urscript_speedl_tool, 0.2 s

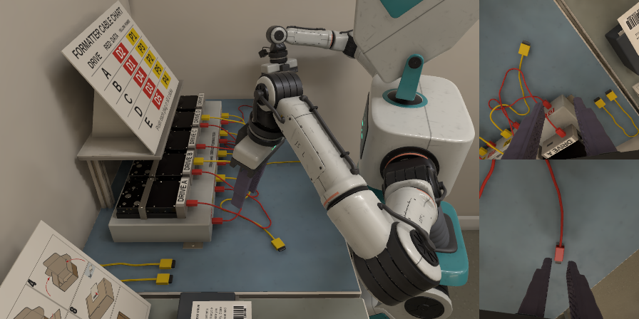R 155 661 1226, 13 97 -23, 87 0 49, 23. L 4 511 569, -22 97 14, -53 0 -85, 44. Base. Camera 722, -1 60 80, 100 1 0

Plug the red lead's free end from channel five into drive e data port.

speedl(in_tool([0.030, -0.005, 0.134, -0.04, -0.01, -0.12]), a=5) # right
rq_move(210) # right
speedl(in_tool([0.000, 0.000, 0.000, 0.00, 0.00, 0.00]), a=5) # left
rq_move(168) # left
set_base([0.000, 0.000, 0.00])
